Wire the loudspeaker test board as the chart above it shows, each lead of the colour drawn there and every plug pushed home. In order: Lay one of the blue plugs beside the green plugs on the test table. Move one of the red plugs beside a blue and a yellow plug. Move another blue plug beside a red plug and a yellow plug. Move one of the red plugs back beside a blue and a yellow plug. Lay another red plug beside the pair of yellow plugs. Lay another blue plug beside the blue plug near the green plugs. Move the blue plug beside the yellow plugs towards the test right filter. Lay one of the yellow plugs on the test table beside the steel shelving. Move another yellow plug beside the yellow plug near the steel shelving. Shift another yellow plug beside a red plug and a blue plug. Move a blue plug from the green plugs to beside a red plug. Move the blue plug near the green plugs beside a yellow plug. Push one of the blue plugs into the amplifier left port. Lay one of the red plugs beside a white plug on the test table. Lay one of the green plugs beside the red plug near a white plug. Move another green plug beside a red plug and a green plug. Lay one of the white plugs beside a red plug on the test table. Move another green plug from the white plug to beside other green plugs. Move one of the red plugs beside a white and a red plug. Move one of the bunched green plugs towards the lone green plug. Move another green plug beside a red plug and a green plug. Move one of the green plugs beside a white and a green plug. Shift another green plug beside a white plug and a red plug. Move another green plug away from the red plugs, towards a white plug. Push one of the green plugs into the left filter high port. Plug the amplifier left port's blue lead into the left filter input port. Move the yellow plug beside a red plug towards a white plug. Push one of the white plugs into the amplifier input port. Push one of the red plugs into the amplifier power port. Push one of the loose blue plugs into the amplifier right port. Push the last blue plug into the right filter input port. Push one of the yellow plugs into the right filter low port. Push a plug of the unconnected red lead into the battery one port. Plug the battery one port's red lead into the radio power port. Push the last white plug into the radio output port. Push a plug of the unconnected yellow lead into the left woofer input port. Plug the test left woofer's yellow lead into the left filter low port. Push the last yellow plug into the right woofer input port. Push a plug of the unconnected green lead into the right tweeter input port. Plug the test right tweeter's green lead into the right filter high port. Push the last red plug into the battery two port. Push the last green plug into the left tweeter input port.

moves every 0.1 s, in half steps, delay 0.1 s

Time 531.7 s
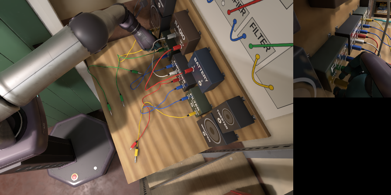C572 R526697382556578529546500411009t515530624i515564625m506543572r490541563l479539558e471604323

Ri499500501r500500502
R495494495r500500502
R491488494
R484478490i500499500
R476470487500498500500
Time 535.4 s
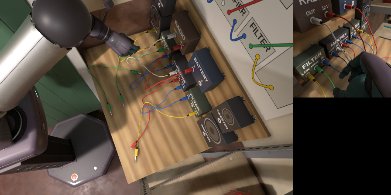C572 R498678364548578540564500423011t515528624i515565626m506543574r490540566l479539560e468574308

R483498376500546500500
R479498385500550500500
R479500394500552500500
R479500402500554500500
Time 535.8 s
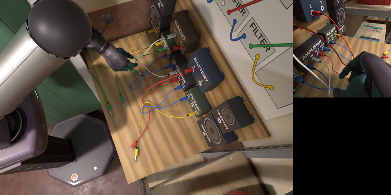C572 R496678344556578529546500411011t515528624i515565626m506543574r490540566l479539560e470571302

R480500410500554500500
R480502418500554500500
R481502423500552500500
R482502427500552502500
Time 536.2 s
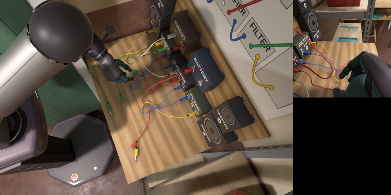C572 R493678329562577512519500402011t515528624i515565626m506543574r490540566l479539560e471571299

R484502429500552502500
R486504430500552502500e518514473
R488506430500552500500
R490508431500552500500
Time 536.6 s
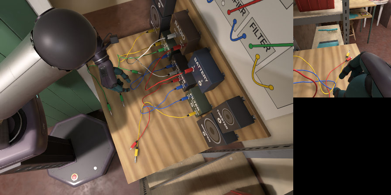C572 R491679317563578494491500400011t515528624i515565626m506543574r490540566l479539560e473572296

R493508427500552500500
R493512423498552500500
R496514422500552500500
R498518420500552500500
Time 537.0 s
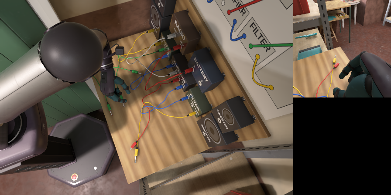C572 R490680306559578477464500407011t515528624i515565626m506543574r490540566l479539560e475574291

R502522421500552500500
R504526419500552500500
R509530418500552500500
R513536417500552500500
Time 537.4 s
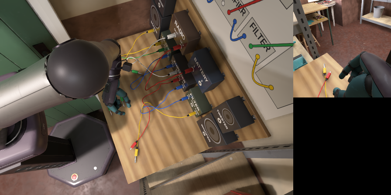C572 R490683293550578462439500421011t515528624i515565626m506543574r490540566l479539560e478576284

R517542418500552500500e525540438
R519552416500552500500
R523564417500552500500
R527576418500548500500
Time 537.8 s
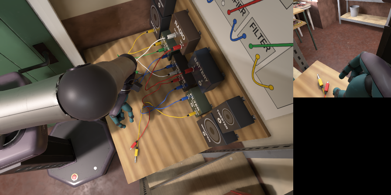C572 R492690280538578449419500441011t515528624i515565626m506543574r490540566l479539560e482581275

R530584424500544500500
R525576438500536500500
R520560455500526500500
R512538474
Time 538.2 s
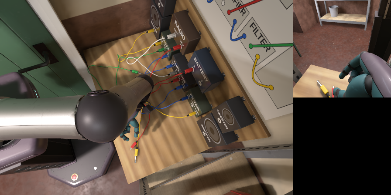C572 R496702268523577441407500463011t515528624i515565626m506543574r490540566l479539560e486592267

hold
hold
hold
hold
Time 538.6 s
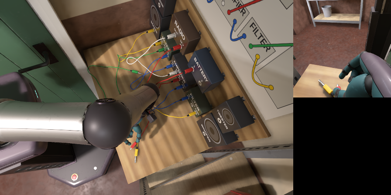C572 R497707265520577440405500469011t515528624i515565626m506543574r490540566l479539560e487597265

hold
hold
R498498502
hold
R498500502
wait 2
R499506494i500501500
R501514486t500499500
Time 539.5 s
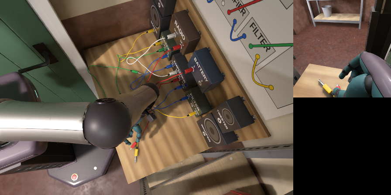C572 R497707265520577440405500468011t515528624i515565626m506543574r490540566l479539560e487597265

R506528473500502498500
R510540463
R513548458
R513552458
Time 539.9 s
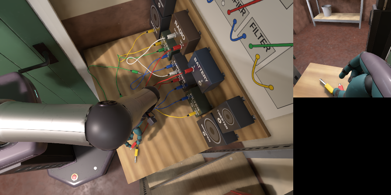C572 R498710263520577440405500469012t515528624i515566626m506543574r490540566l479539560e488599264

R509548465498500500500
R505544475
R503536484
R500530490
